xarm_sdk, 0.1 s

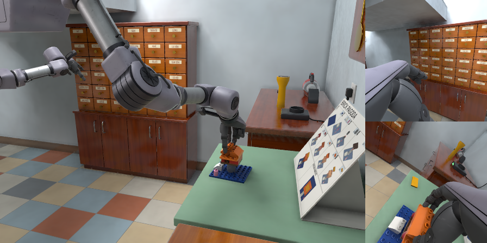R 435 -474 105, 2 2 -100, 99 17 2, 57, tips 14 12 124, 24 84 125, 5 84 125, -12 42 56, -28 40 51. L 511 436 293, 66 -9 -75, -46 -83 -30, 96, tips 15 12 123, 26 -105 124, 5 -106 125, -16 -106 122, -40 -102 103. Base. Camera -474 -919 496, 78 55 -29, 58 -82 -1
right.set_servo_cartesian([435.3, -473.8, 104.7, 178.8, -0.9, 99.8])
right.set_gripper_position(507)
right.move_thumb(14.0, 11.7, 124.3)
right.move_index(23.8, 83.8, 125.4)
right.move_middle(5.0, 84.2, 125.1)
right.move_ring(-11.7, 42.2, 56.0)
right.move_little(-27.8, 40.3, 50.9)
left.set_servo_cartesian([511.4, 436.1, 293.1, -157.8, -36.2, -42.7])
left.set_gripper_position(850)
left.move_thumb(15.0, 12.0, 123.1)
left.move_index(25.9, -105.4, 124.4)
left.move_middle(5.0, -106.2, 125.3)
left.move_ring(-16.1, -106.4, 121.7)
left.move_little(-39.7, -102.0, 103.2)
base.move(0.0, 0.0, 0.0)

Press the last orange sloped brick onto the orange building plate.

right.set_servo_cartesian([436.1, -474.4, 103.6, 178.8, -0.8, 99.8])
right.set_gripper_position(375)
right.move_thumb(19.0, 49.7, 114.3)
right.move_index(21.9, 62.0, 122.3)
right.move_middle(5.0, 64.4, 120.3)
right.move_ring(-11.7, 43.2, 56.0)
right.move_little(-27.4, 39.6, 51.4)
left.set_servo_cartesian([511.4, 436.2, 293.2, -157.8, -36.2, -42.7])
base.move(0.1, -0.1, 0.0)
